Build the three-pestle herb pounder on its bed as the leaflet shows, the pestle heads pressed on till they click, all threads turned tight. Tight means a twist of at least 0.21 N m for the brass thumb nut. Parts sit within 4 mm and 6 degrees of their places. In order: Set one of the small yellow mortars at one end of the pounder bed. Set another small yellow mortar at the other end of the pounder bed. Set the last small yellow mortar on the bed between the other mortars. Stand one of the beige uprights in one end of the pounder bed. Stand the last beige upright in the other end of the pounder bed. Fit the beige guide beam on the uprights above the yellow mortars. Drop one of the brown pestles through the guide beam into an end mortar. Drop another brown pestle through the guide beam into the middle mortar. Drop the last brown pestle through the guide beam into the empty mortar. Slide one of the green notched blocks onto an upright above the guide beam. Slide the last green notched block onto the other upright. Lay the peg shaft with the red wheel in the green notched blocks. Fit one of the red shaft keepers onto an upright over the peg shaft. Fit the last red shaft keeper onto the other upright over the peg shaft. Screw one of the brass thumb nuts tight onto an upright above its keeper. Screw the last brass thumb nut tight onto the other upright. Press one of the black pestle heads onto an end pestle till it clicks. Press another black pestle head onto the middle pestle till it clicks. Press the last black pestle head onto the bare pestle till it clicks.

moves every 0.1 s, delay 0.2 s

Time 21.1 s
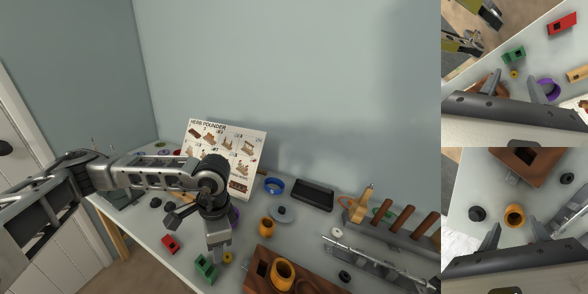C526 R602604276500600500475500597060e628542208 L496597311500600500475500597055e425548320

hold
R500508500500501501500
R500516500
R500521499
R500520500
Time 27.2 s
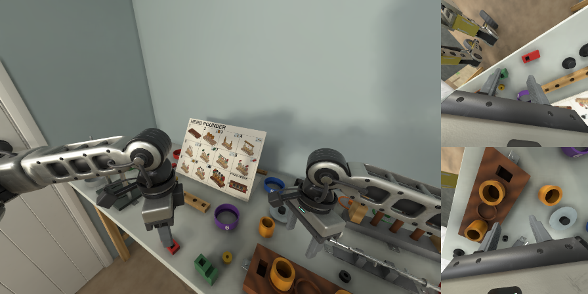C526 R548595315500600500476501597060e606551272 L469584313500600500475500597055e399541306

R484515531
R489515523
R494513513
R497510506
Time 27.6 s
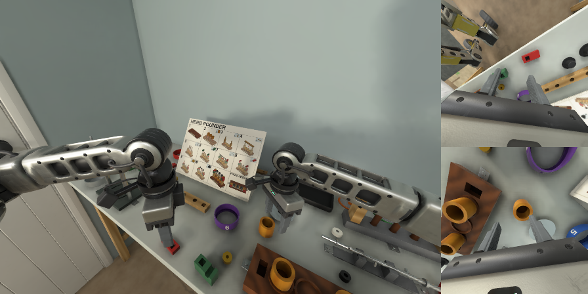C526 R540600331500600500476500597060e592552282 L470584313500600500475500597055e399541306

R499506502
hold
hold
hold
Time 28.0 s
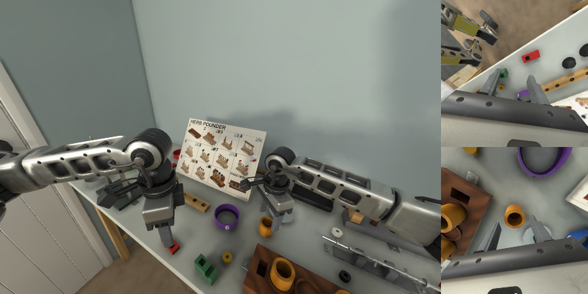C526 R538604335500600500476500597060e589553284 L470584313500600500475500597055e399541306

hold
R500508500
R500516500
R500520500
R500520500
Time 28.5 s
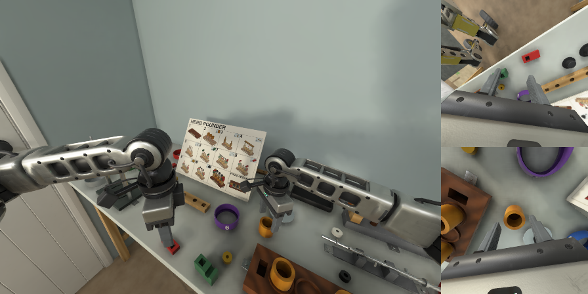C526 R538607335500600500476500597060e589554284 L470584313500600500475500597055e399541306

R500516500
R500510500
R500506500
R500504500500500500460
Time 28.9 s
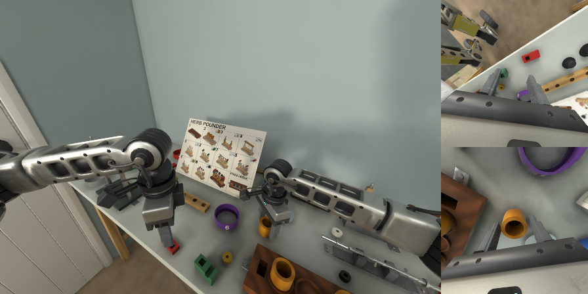C526 R538614335500600500476500597060e588557283 L470584313500600500475500597055e399541306

R500502500500500500460
R500502500500500500460
R500501500500500500490
R500501500500500500490
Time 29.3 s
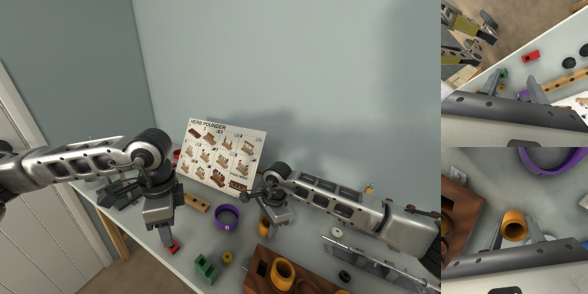C526 R538615335500600500476500597047e588558283 L470584313500600500475500597055e399541306

R500501500500500500490
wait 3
R500490499
R500478499
R500465500
R500459500
R501460499
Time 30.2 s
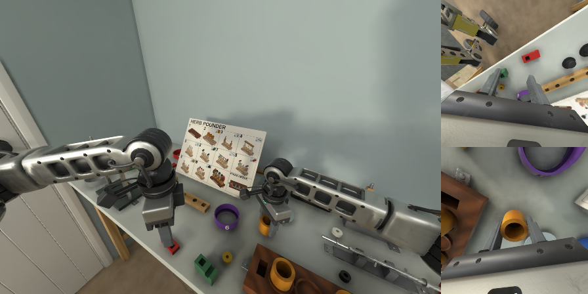C526 R538611335500600500476500597047e589556283 L470584313500600500475500597055e399541306

R501466495
R504473483
R508478470
R512485458e529489482
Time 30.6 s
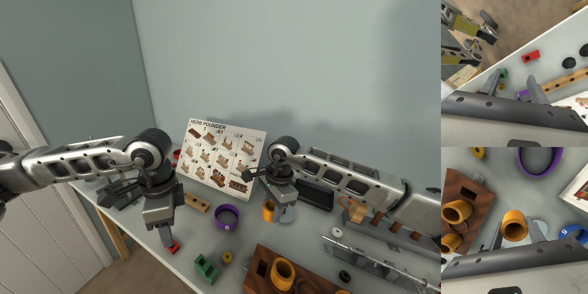C526 R539595334500600500476500597047e590549284 L470584313500600500475500597055e399541306

R514491452e531490478
R514497448e530497475
R513502448e527502474
R513507452
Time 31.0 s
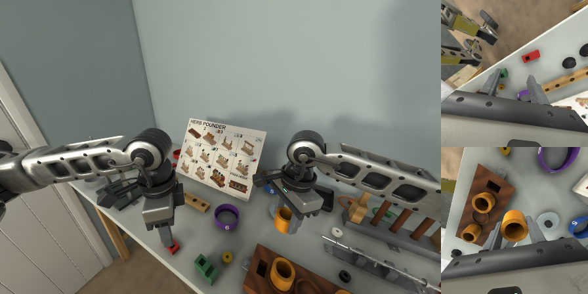C526 R543587318500600501476499597047e602545277 L470584313500600500475500597055e399541306

R511511458
R508516469
R504521481
R502525492
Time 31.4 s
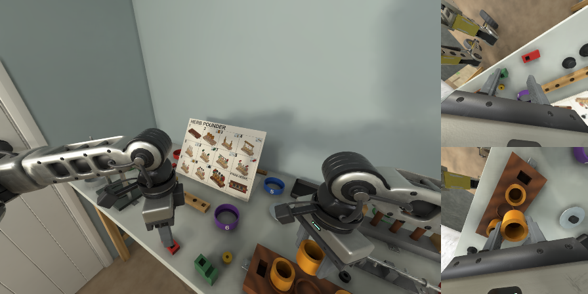C526 R548590298500600501476499597047e612546266 L470584313500600500475500597055e399541306

R501526498
R500521500
R500513501
R500506500
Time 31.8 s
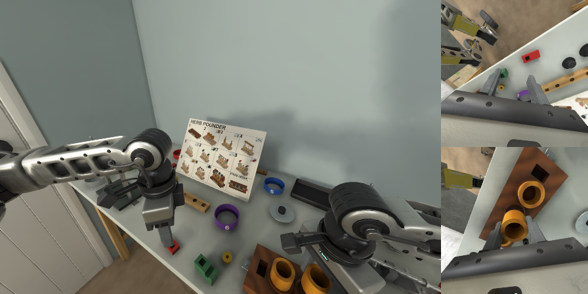C526 R550600292500600500476500597047e615551261 L469584313500600500475500597055e399541306

hold
hold
hold
hold
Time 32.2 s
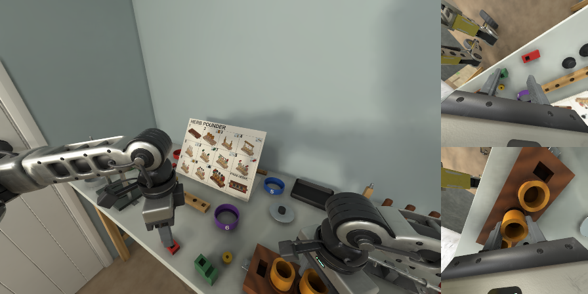C526 R550603292500600500476500597047e615553261 L470584313500600500475500597055e399541306

R500504501
R500508501
R500509500
R500508500
R501507500
R501506500
